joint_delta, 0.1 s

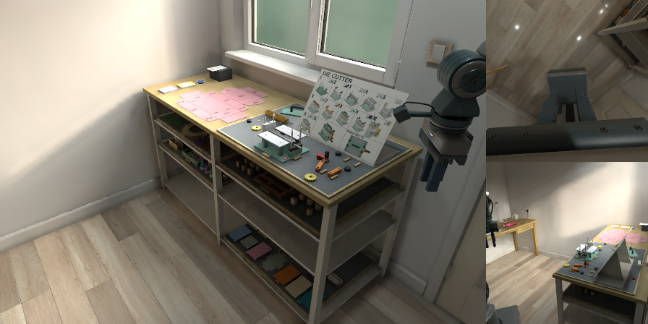R joints 11 10 10 112 -2 58 0, 482 -18 329, 0 0 -100, 0 -100 0, 24. Torso joints 587. Base. Camera 791 607 738, 10 -85 -52, -99 -11 -2

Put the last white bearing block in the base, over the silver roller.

R501500500500500500499500 B495500476
